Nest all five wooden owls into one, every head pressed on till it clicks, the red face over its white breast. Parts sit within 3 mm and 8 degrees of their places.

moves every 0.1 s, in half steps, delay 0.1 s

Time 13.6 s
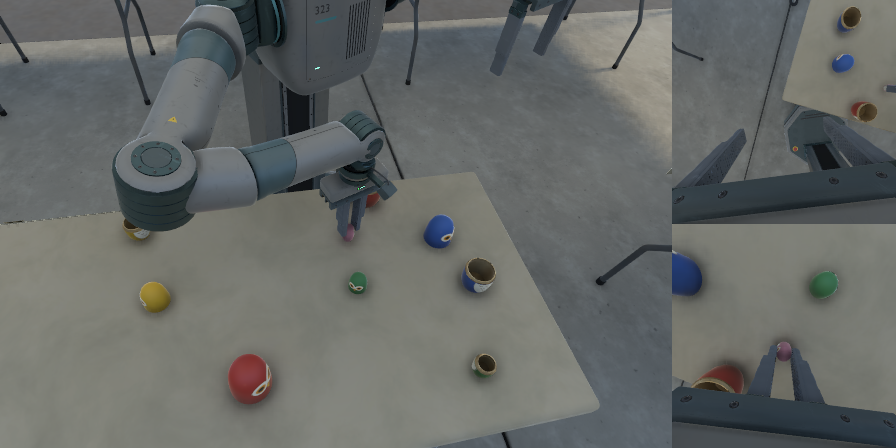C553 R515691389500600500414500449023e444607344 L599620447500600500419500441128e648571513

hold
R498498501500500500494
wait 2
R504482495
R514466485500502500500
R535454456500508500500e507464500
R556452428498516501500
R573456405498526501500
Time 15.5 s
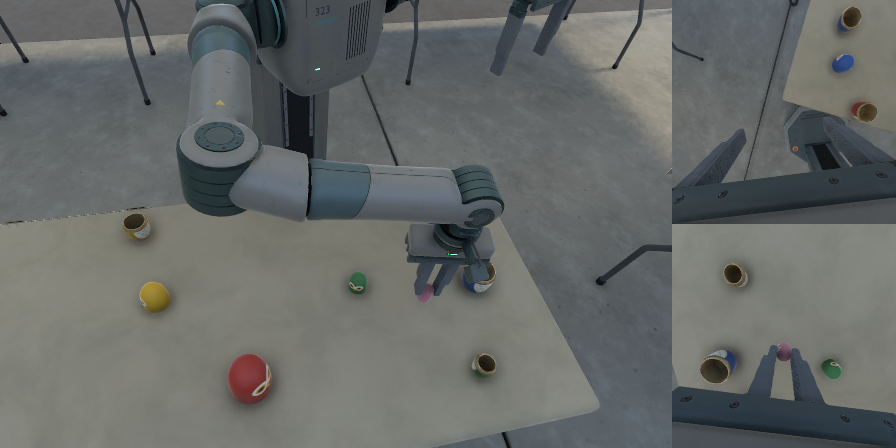C553 R552676342499600501400499505023e466600346 L599620447500600500419500441128e648571513

R586494385497546500500
R584498389497546500500
R579500398497546500500
R564500419496540498500
R545502441496532498500
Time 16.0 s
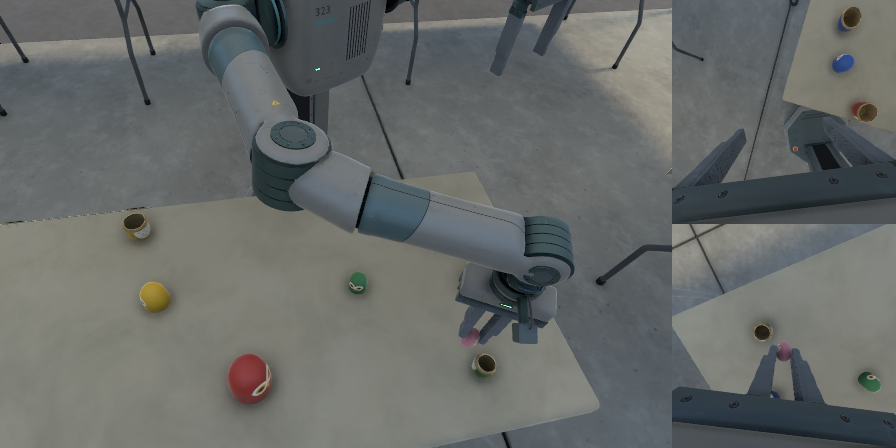C553 R569676320499600501406499535023e488602351 L599620447500600500419500441128e648571513

R526502465
R511502482497510500500
R502500493
hold
hold
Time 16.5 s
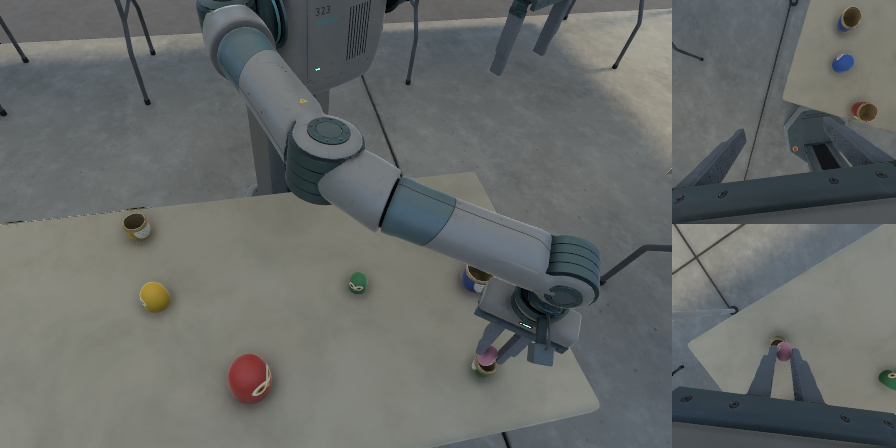C553 R574676314500600500411500545023e499604355 L599620447500600500419500441128e648571513

hold
R511510504
R521524504 L497498502
R522546506
R514562505
R504566502
